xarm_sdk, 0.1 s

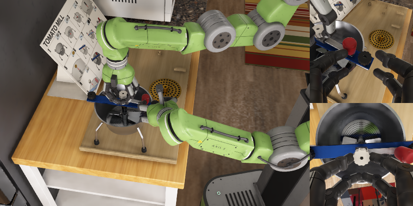R 599 -128 197, 0 0 -100, -92 38 0, 21, tips 18 -18 146, 18 19 146, -18 6 142, -18 -5 142. L 497 -83 183, 7 -80 -60, -100 -8 0, 45, tips 18 30 146, 18 -30 146, -18 -30 146, -18 30 146. Base. Camera 629 595 1003, -12 -64 -76, -98 19 0
right.set_servo_cartesian([598.7, -128.1, 197.1, 179.9, 0.0, -112.4])
right.set_gripper_position(141)
right.move_thumb(17.9, -17.5, 146.1)
right.move_index(18.4, 19.4, 145.8)
right.move_middle(-18.4, 5.8, 142.1)
right.move_ring(-18.4, -5.3, 141.9)
left.set_servo_cartesian([497.1, -83.5, 182.7, -179.9, -53.1, -85.3])
left.set_gripper_position(301)
left.move_thumb(18.4, 30.3, 146.2)
left.move_index(18.4, -30.3, 146.5)
left.move_middle(-18.4, -30.1, 146.5)
left.move_ring(-18.4, 30.1, 146.5)
base.move(0.0, 0.0, 0.0)

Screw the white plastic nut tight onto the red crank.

right.set_servo_cartesian([605.1, -133.2, 196.3, 179.8, 0.0, -139.9])
right.set_gripper_position(43)
right.move_thumb(18.0, 1.1, 138.1)
right.move_index(18.4, -7.5, 134.9)
right.move_middle(-18.4, -5.9, 136.5)
right.move_ring(-18.4, 6.3, 136.3)
left.set_servo_cartesian([497.2, -83.7, 182.6, -180.0, -53.0, -85.3])
left.set_gripper_position(300)
left.move_thumb(18.4, 30.9, 145.9)
left.move_index(18.4, -30.2, 147.0)
left.move_middle(-18.4, -30.2, 147.0)
left.move_ring(-18.4, 30.2, 147.0)
base.move(-0.1, 0.0, 0.0)
